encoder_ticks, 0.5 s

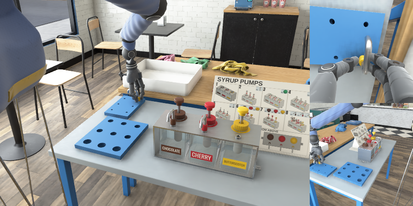R joints 72 16 -105 52 -65 -9 135, 917 -180 43, 4 -12 -99, 99 -12 6, 13, tips 0 -18 177, 15 19 178, -15 18 179. Torso joints 934. Base. Camera -485 -648 727, 87 23 -44, 24 -97 -2
2863,2234,850,2645,1305,1945,3588,13,0,-18,177,15,19,178,-15,18,179,934,0,0,2048

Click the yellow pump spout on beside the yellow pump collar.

2862,2233,850,2643,1306,1947,3586,0,0,11,162,15,-4,169,-15,-6,168,934,0,0,2048
